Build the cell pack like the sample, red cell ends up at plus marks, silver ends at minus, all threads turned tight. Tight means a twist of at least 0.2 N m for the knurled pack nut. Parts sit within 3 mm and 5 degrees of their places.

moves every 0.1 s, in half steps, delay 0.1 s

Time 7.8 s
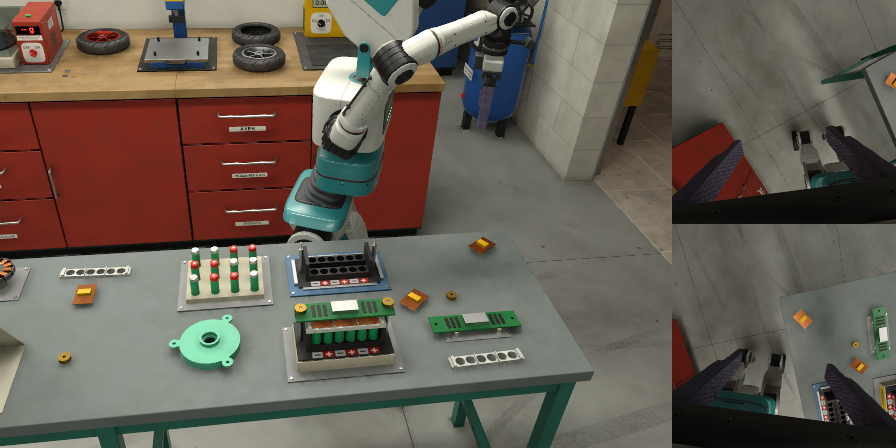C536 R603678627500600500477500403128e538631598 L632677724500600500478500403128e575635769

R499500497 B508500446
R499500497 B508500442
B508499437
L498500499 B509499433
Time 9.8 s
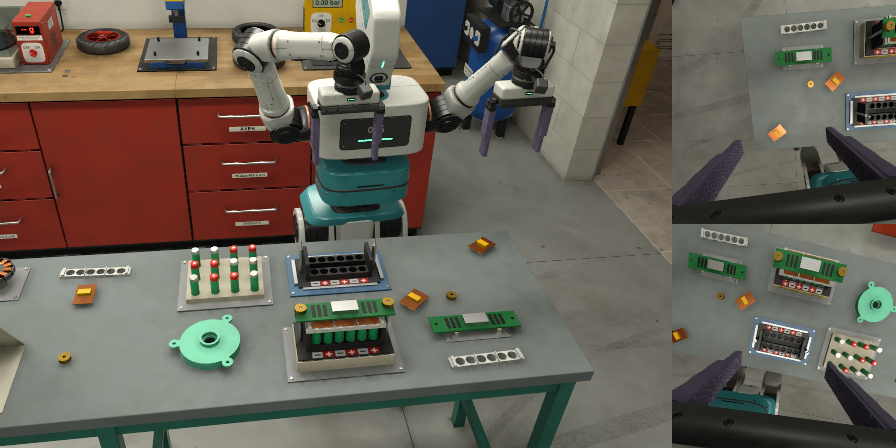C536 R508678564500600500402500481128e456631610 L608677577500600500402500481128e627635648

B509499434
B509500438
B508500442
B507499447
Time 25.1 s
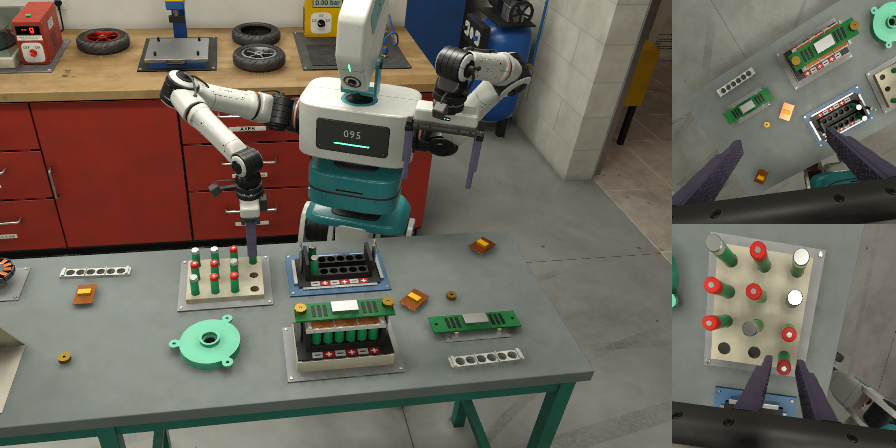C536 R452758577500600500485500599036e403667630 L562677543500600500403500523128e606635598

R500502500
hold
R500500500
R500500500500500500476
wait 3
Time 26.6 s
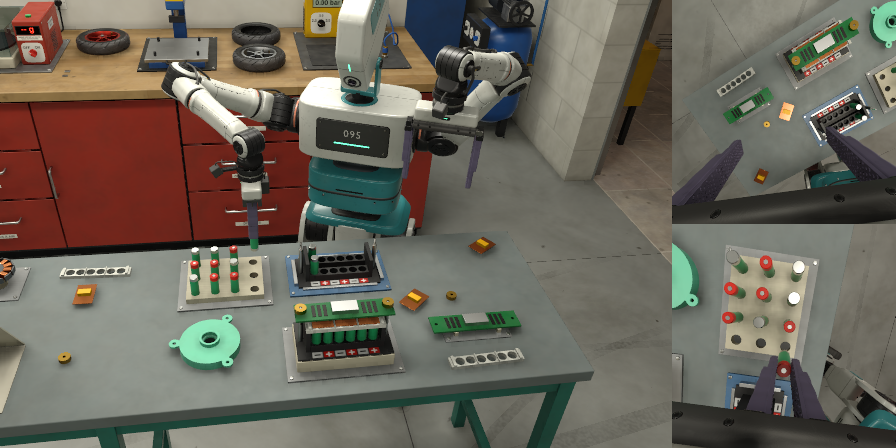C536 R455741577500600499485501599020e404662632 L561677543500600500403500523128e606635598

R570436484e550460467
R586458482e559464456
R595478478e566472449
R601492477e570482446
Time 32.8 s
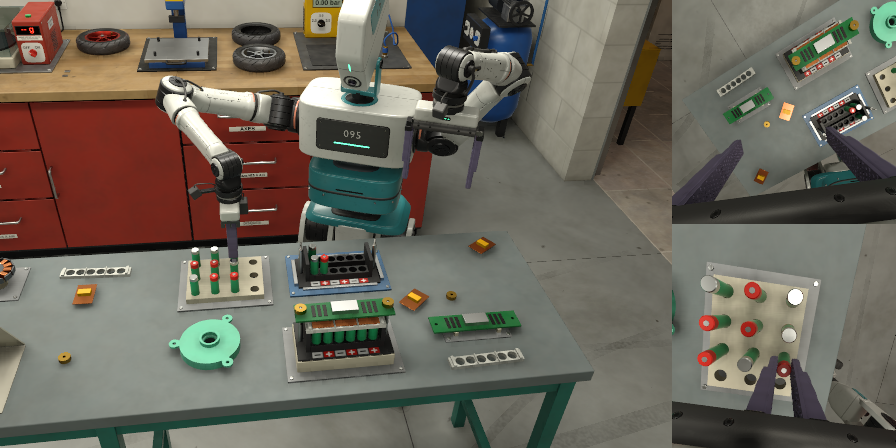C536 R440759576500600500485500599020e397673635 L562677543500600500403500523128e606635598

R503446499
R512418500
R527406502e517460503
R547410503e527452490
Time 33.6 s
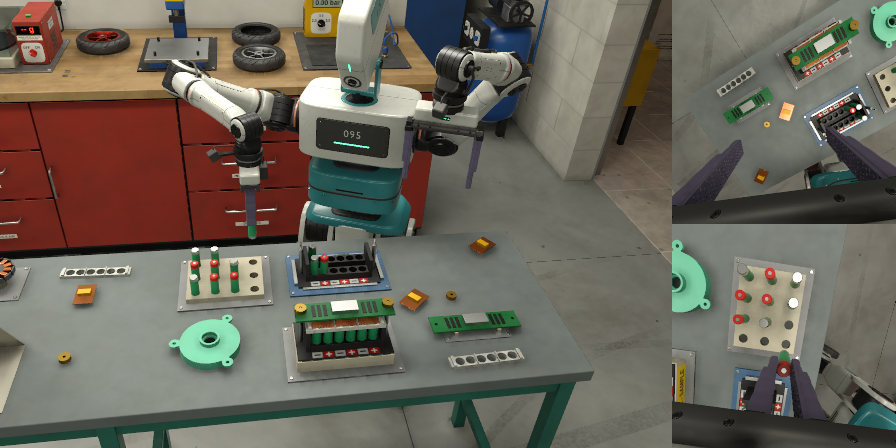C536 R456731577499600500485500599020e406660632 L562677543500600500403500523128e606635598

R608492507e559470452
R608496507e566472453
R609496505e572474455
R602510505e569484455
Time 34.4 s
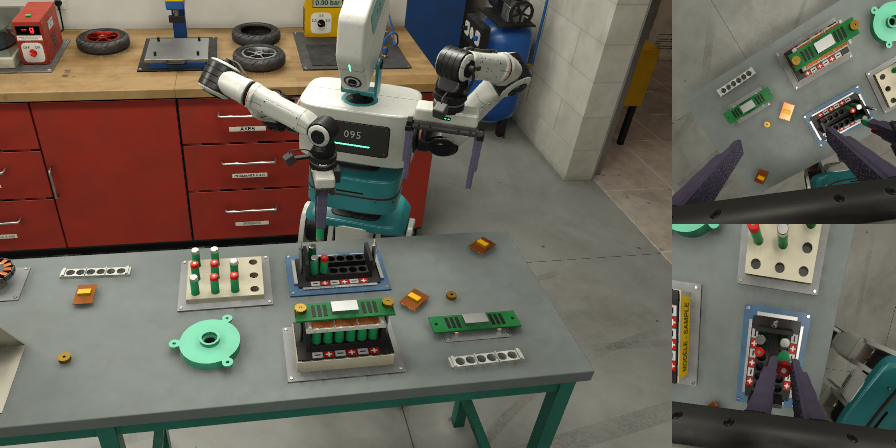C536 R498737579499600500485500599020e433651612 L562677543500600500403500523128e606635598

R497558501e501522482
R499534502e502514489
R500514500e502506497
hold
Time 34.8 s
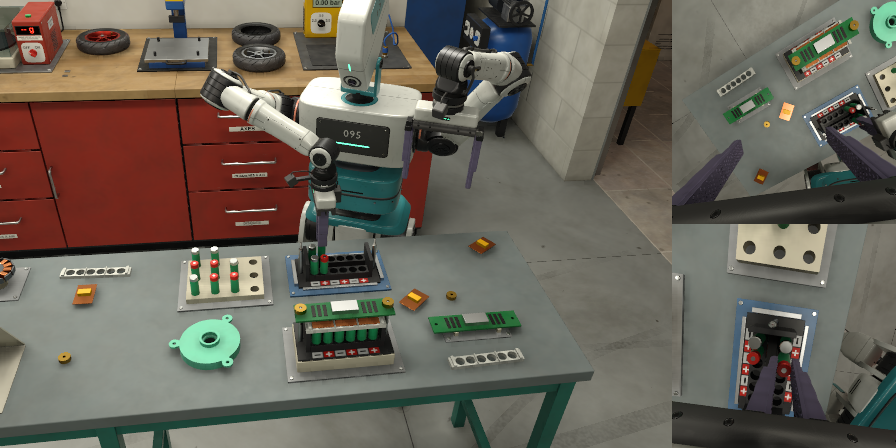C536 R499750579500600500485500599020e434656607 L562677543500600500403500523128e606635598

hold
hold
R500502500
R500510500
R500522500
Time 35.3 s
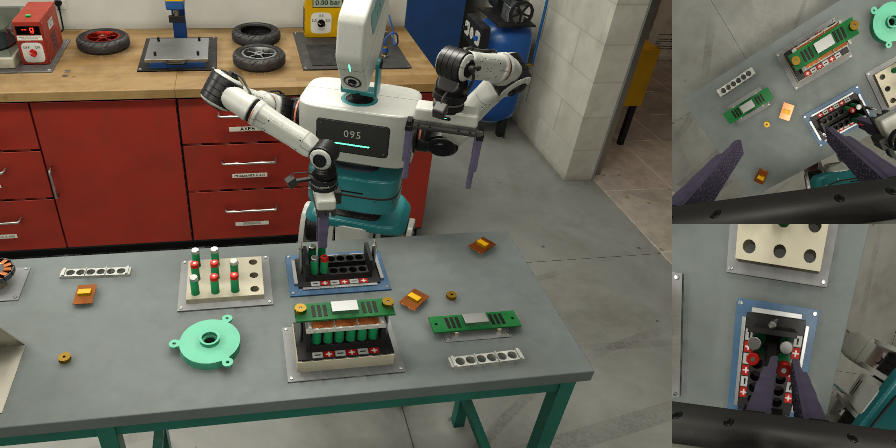C536 R499751579500600500485500599020e435656607 L562677543500600500403500523128e606635598

R500528500
R500524500
R500516500
R500508500
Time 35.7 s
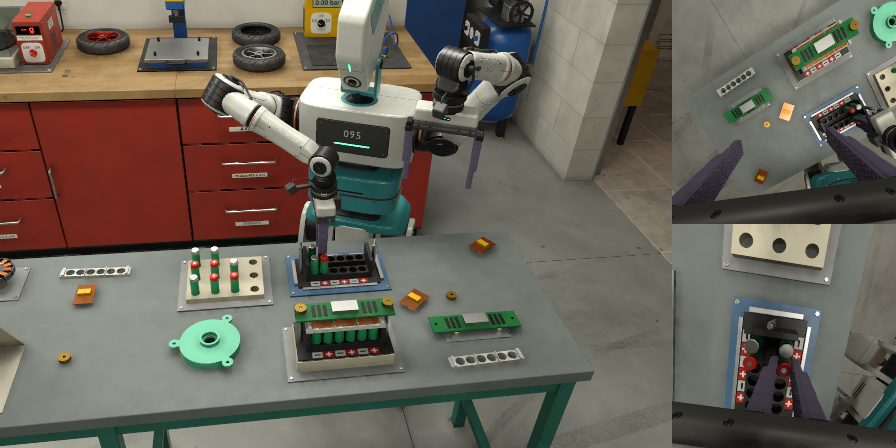C536 R499756579500600500485500599020e435658605 L562677543500600500403500523128e606635598

hold
R500500500
hold
R500500500500500500516
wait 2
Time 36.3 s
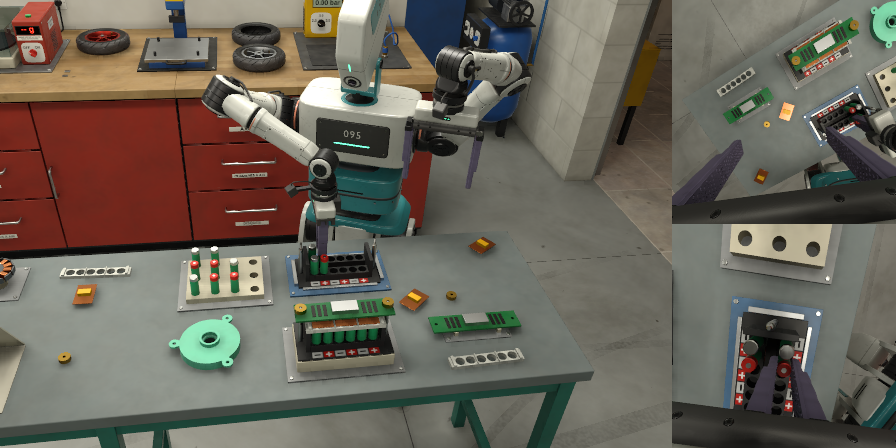C536 R499757579500600500485500599020e435659605 L562677543500600500403500523128e606635598

hold
R500494500
R497466501
R490436497
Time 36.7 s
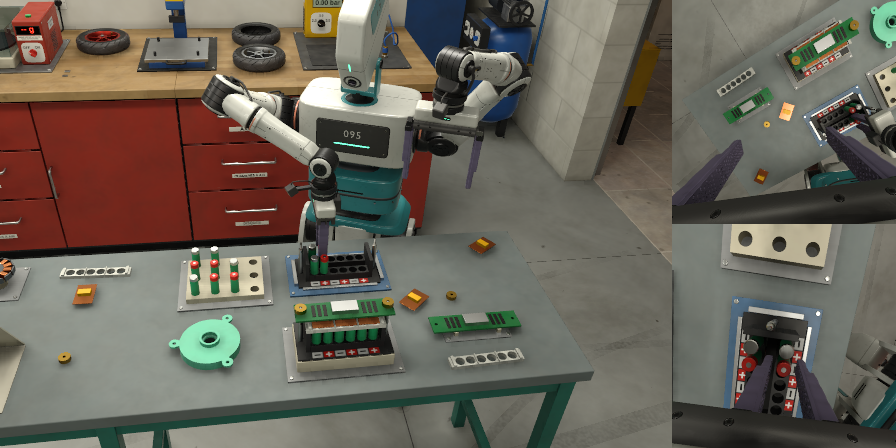C536 R499756579500600500485500599036e435659605 L562677543500600500403500523128e606635598

R468428490e470474534
R442434484e456482541
R419462475e444502539
R405494471e438518533
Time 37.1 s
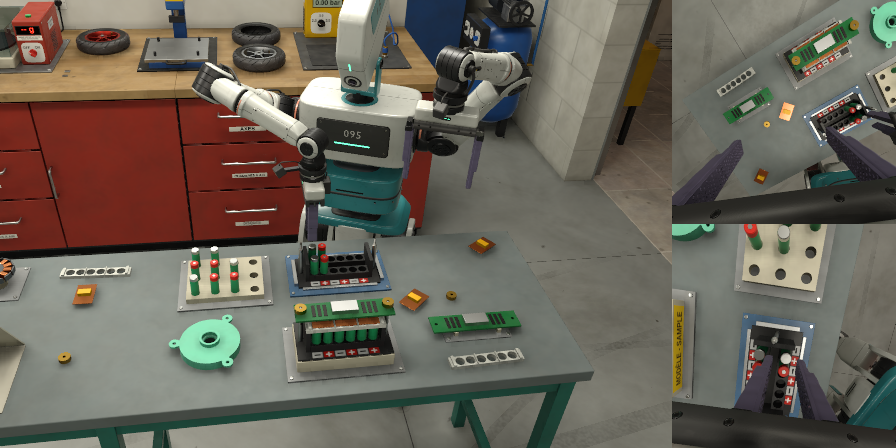C536 R490741576500600499485501599036e428654612 L562677543500600500403500523128e606635598

R399510470e442524530
R399514470e447526529
R401516471e453528528
R401516471e458528526
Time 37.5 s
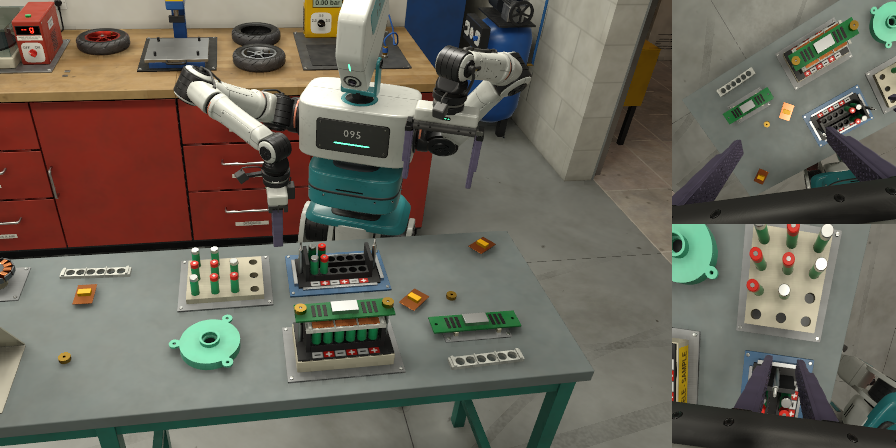C536 R467743570500600500485500599036e415659620 L562677543500600500403500523128e606635598

R401518471e464528525
R404522473e470526519
R426540479e479528508
R453556485e487528499
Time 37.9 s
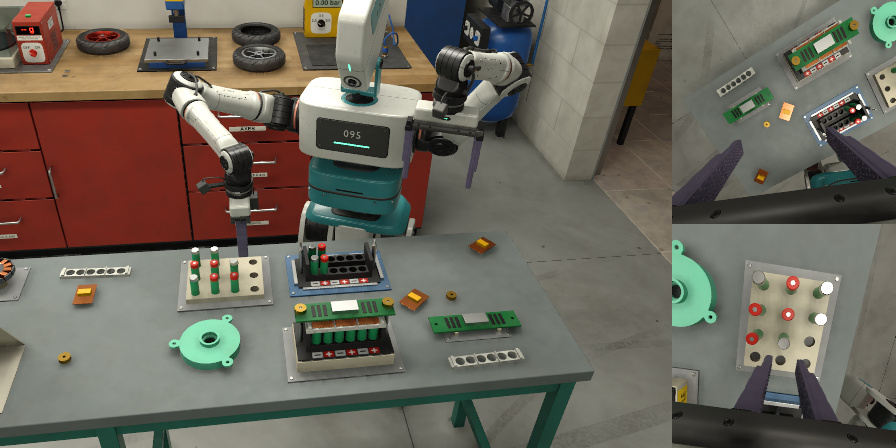C536 R446748563500600500485500599036e407666625 L561677543500600500403500523128e606635598

R479554492e496522491
R495540497500500500500
R500522500
hold
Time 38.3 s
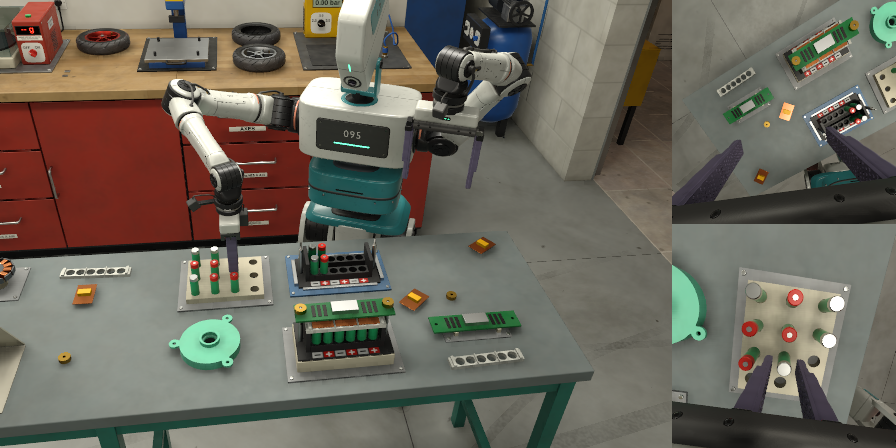C536 R442758562500600500485500599036e405671624 L562677543500600500403500523128e606635598

hold
hold
R501500498500500500476
hold
hold
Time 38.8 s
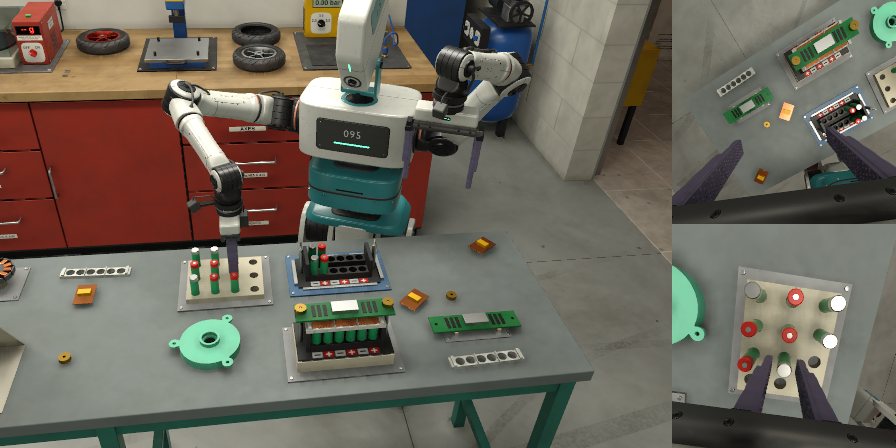C536 R442759562500600500485500599036e405671624 L562677543500600500403500523128e606635598

hold
hold
hold
R502480501
R502448501
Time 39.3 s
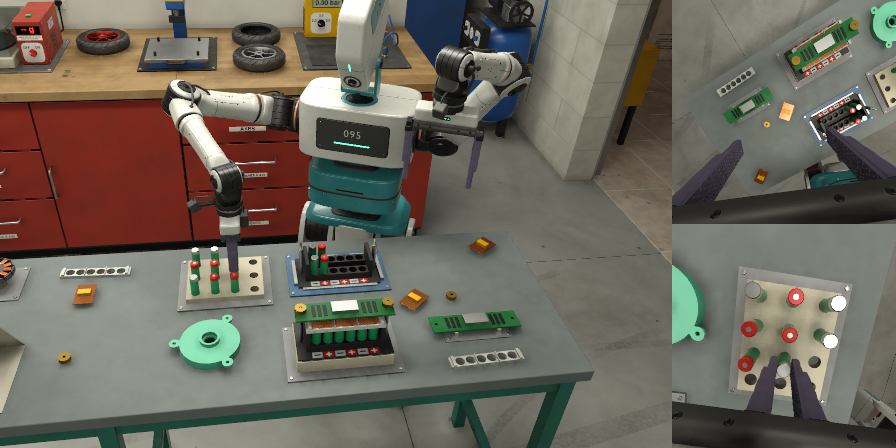C536 R442759562500600500485500599020e405671624 L562677543500600500403500523128e606635598

R511422502
R527408502
R549414504e528456496
R571430506e537456485
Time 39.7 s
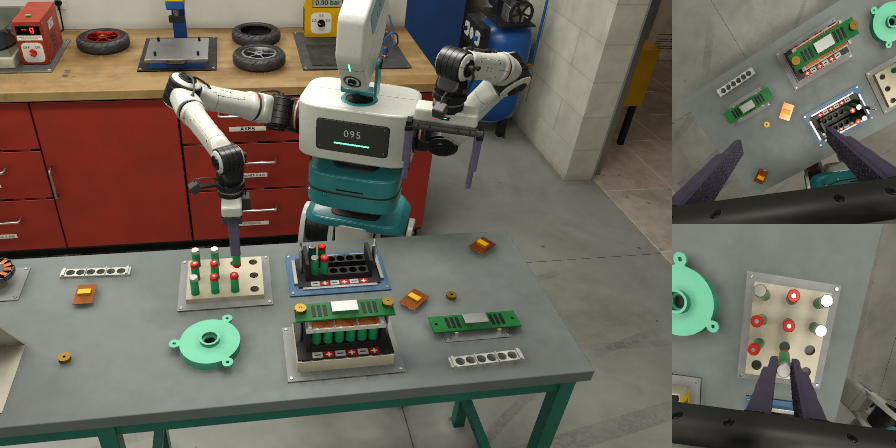C536 R445743562500600500485500599020e406666626 L561677543500600500403500523128e606635598

R589450507e542464476
R598468508e548470471
R603480508e552472468
R604482509
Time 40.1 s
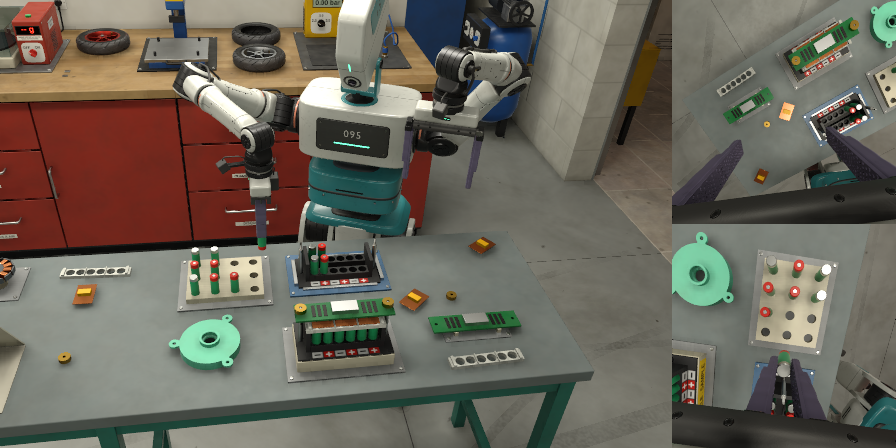C536 R463731564500600500485500599020e416657621 L562677543500600500403500523128e606635598

R604482509
R603484508
R603488508
R604492506e575482473
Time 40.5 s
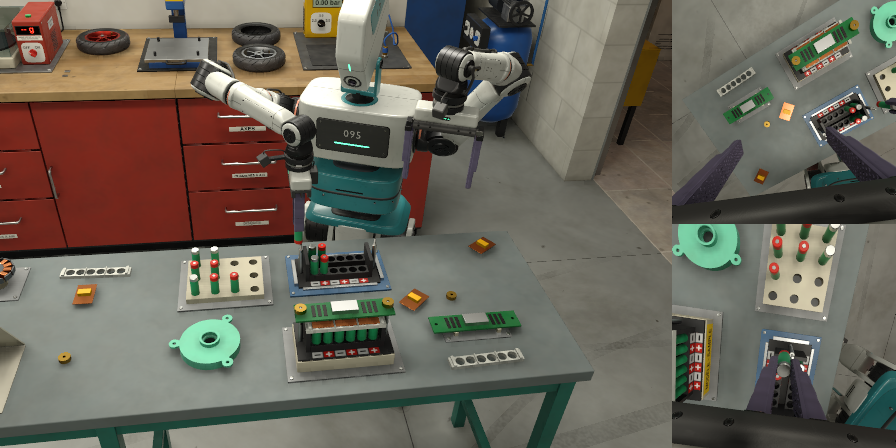C536 R487728566500600500485500599020e429652613 L562677543500600500403500523128e606635598

R589518507
R562558505
R534584502
R511588502
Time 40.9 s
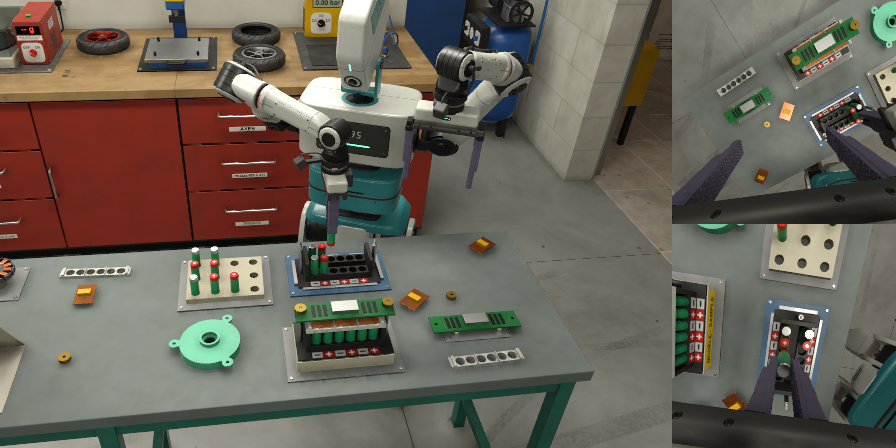C536 R506733568500600500485500599020e443651607 L562677543500600500403500523128e606635598

R500574500
R500554500
R500532500e506506494
hold
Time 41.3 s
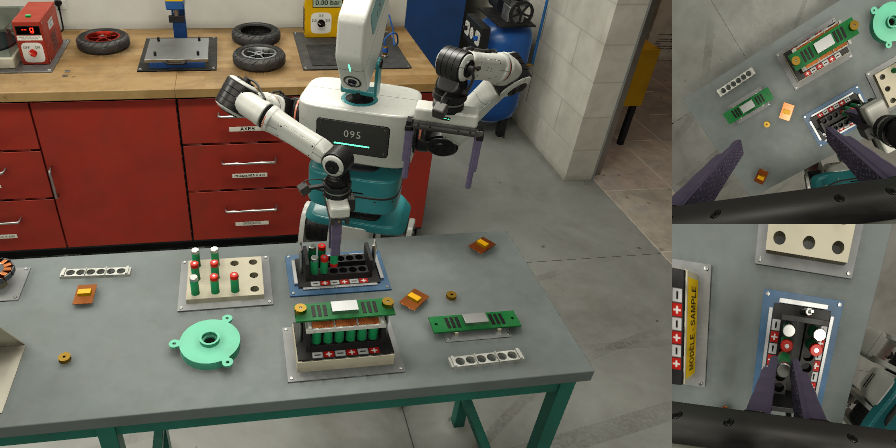C536 R507749568500600500485500599020e445658602 L562677543500600500403500523128e606635598

hold
hold
R500500500
R500504500
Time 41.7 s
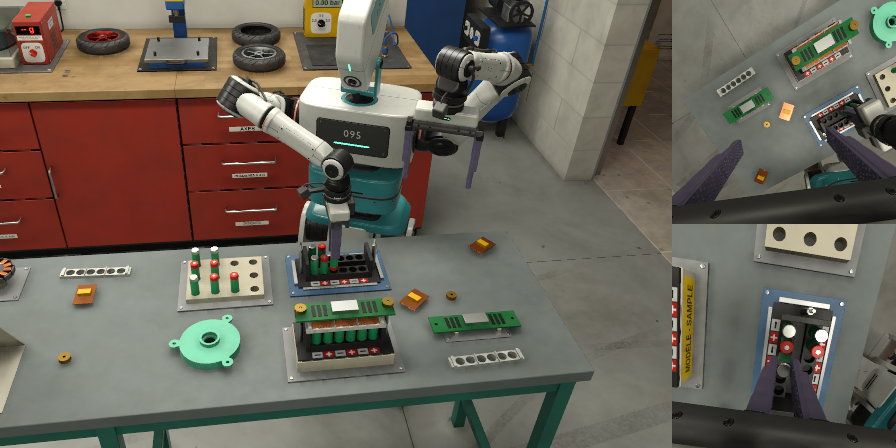C536 R507751568500600500485500599020e445658602 L562677543500600500403500523128e606635598

R500508500
R500516500
R500526500
R500528500
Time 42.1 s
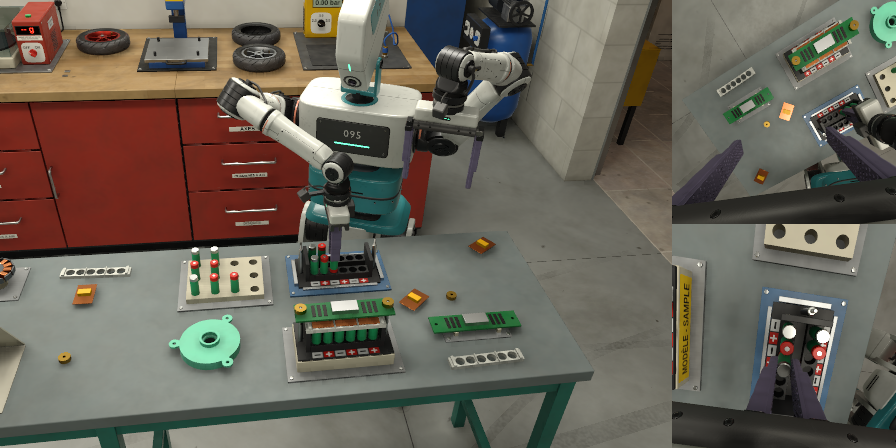C536 R507753568500600500485500599020e445659601 L562677543500600500403500523128e606635598

R500520500
R500512500
hold
hold
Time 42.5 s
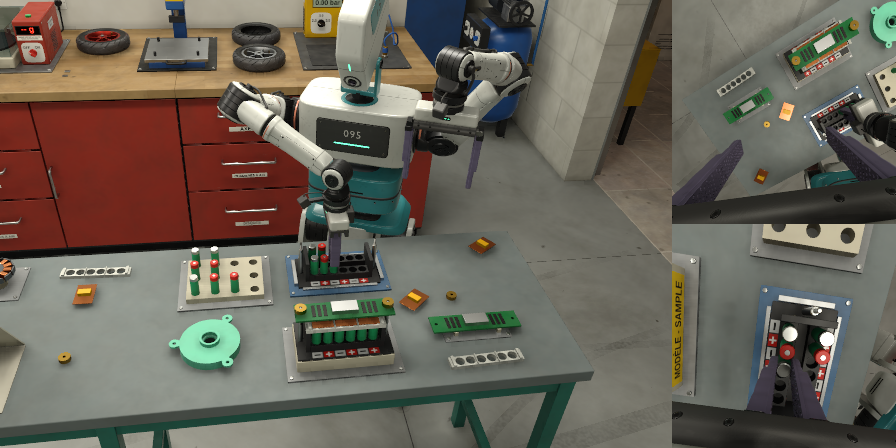C536 R507757568500600500485500599020e446661600 L562677543500600500403500523128e606635598

R500502500500500500516
hold
hold
hold
R500494500
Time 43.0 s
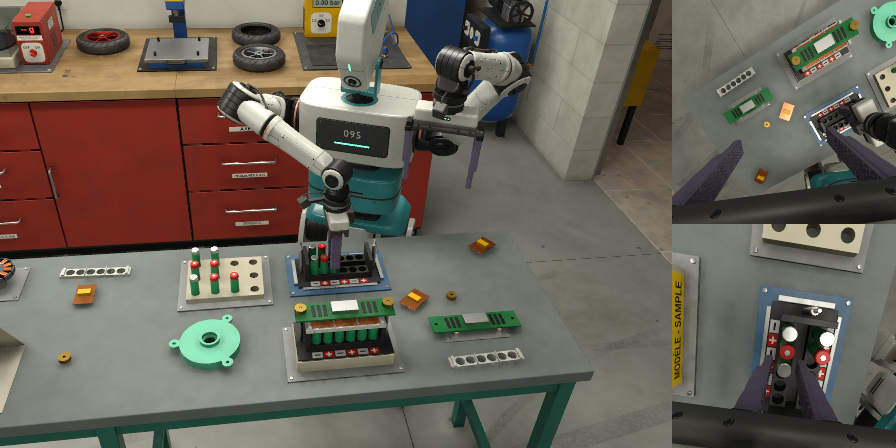C536 R507757568500600500485500599036e446661600 L562677543500600500403500523128e606635598

R498466499
R491438499
R470426503
R445430506
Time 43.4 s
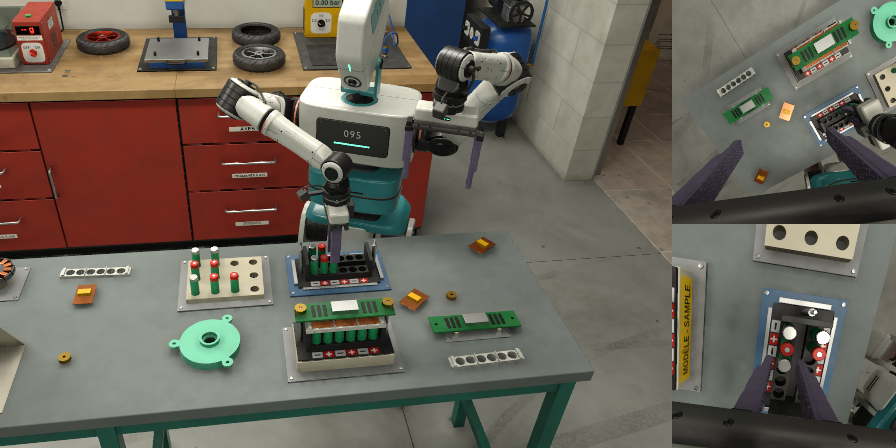C536 R507750568500600500485500599036e444658602 L562677543500600500403500523128e606635598

R419458507e437482542
R404488508e430494542
R400504507
R399510509
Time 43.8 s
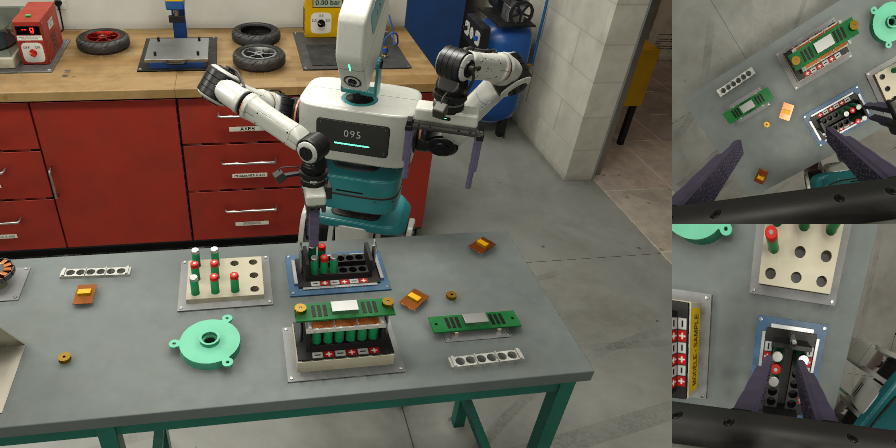C536 R490741569501600500485500599036e430654611 L562677543500600500403500523128e606635598

R397510508
R397510508
R399512509e444518550
R399512509e450518552
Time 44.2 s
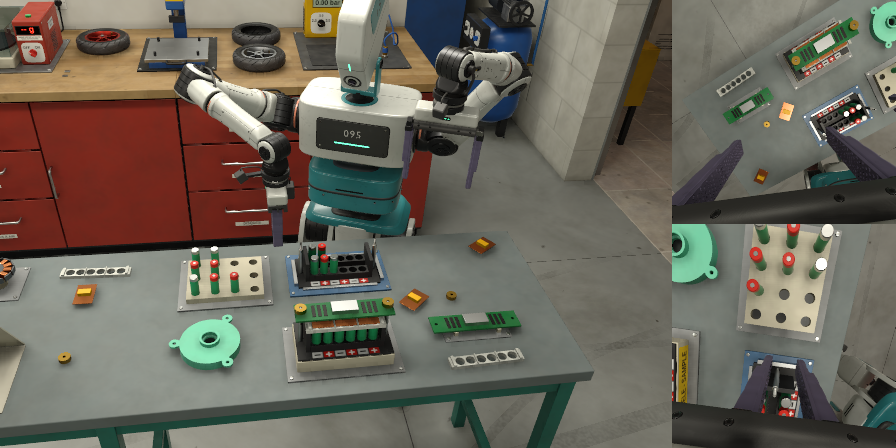C536 R467743571501600500485500599036e414659621 L562677543500600500403500523128e606635598

R400510507e452522553
R400510507
R400512507e455538548
R404518508e458548542
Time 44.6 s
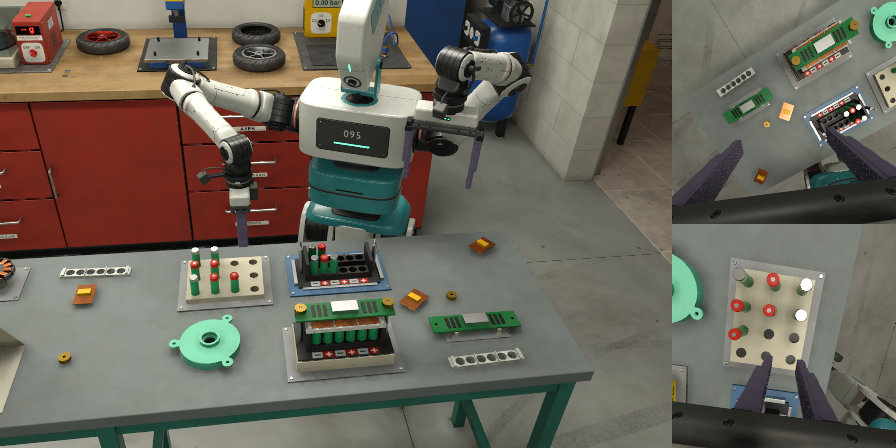C536 R445745572501600500485500599036e402664633 L562677543500600500403500523128e606635598

R426538507e471540529
R454556503e484532511
R479552499e490530501
R496540500e492528498
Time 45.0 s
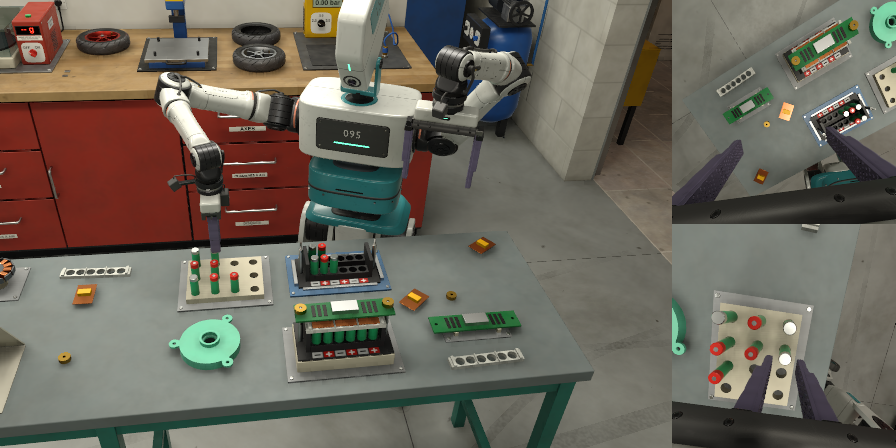C536 R428753574501600500485500599036e395673640 L561677543500600500403500523128e606635598

R502520501499500502500e496518495
R502506501e498506499
hold
hold
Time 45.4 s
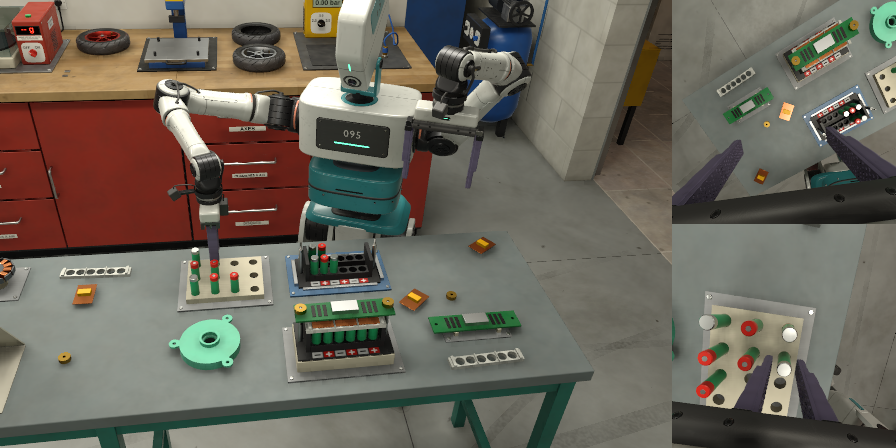C536 R428759574500600500485500599036e394677640 L561677543500600500403500523128e606635598

R500500500500500500476
hold
hold
hold
hold
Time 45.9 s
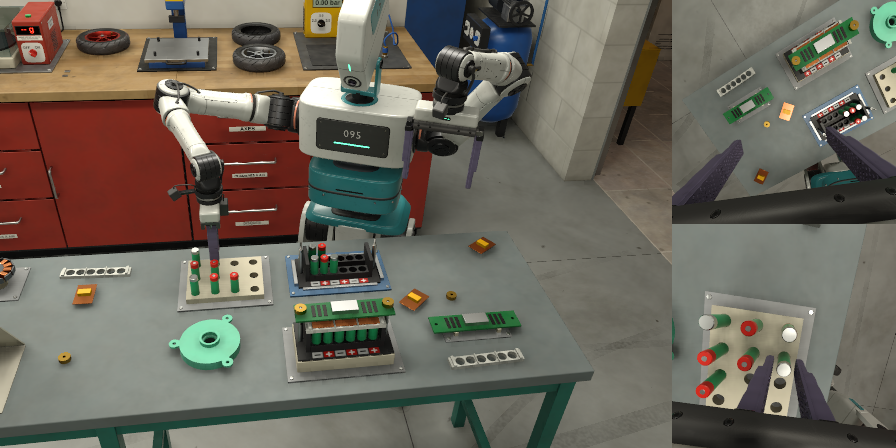C536 R428759574500600500485500599022e394677640 L562677543500600500403500523128e606635598

hold
R500494500
R501466498
R504434500
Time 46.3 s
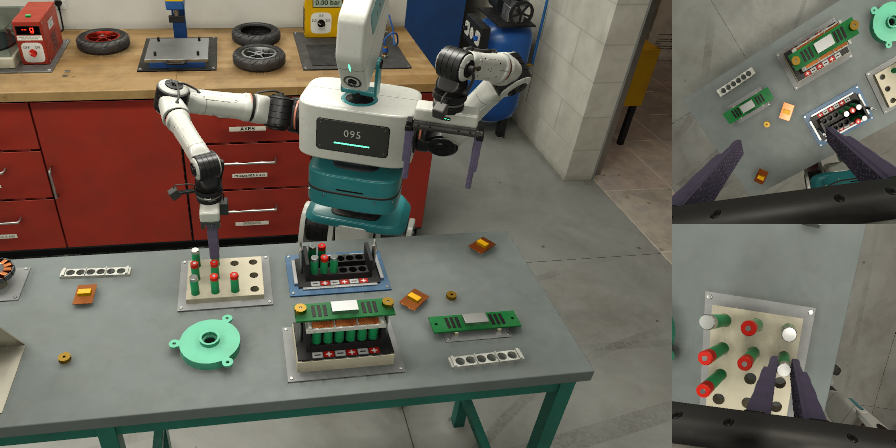C536 R428757574500600500485500599020e394677640 L562677543500600500403500523128e606635598

R516412500
R531406502e515460498
R553416504e523454486
R576434506e528458477
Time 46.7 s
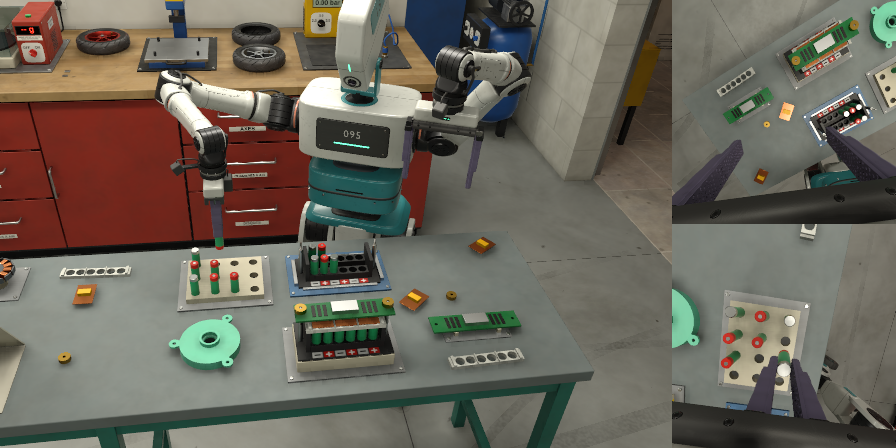C536 R433738574500600500485500599020e396671640 L561677543500600500403500523128e606635598

R591458508e531462467
R601478507e535466461
R604490506e540468457
R604496509e546472455
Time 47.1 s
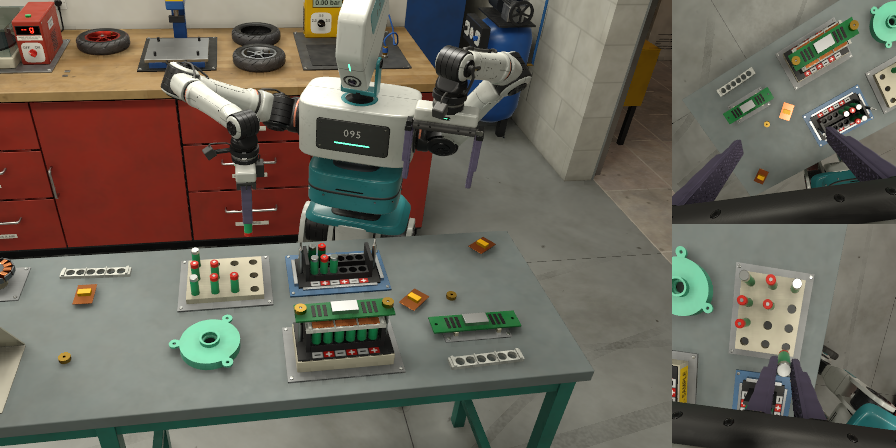C536 R454730576499600500485500599020e403662634 L562677543500600500403500523128e606635598

R605496507e551472454
R604496509e556472454
R605496507e560474455
R604496506e566476456
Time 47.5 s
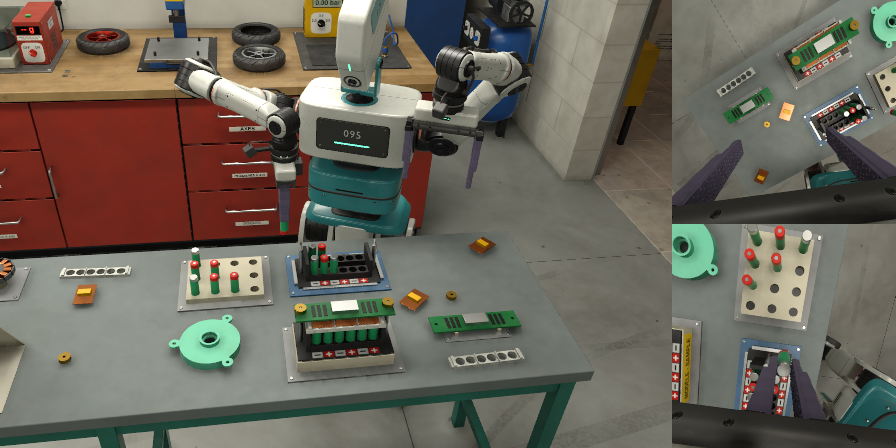C536 R477729578499600500485500599020e415655623 L562677543500600500403500523128e606635598

R604496506e572480457
R601502507e573484460
R584532508e563498461
R562562505e548512463
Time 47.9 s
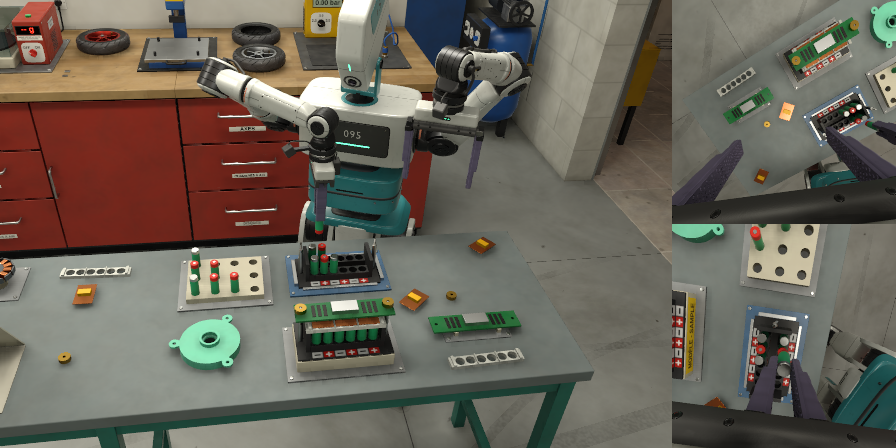C536 R500730580499600500485500599020e431651613 L562677543500600500403500523128e606635598

R532578501e529524468
R509578501e510528476
R499562502e501522482
R497544501e503516488
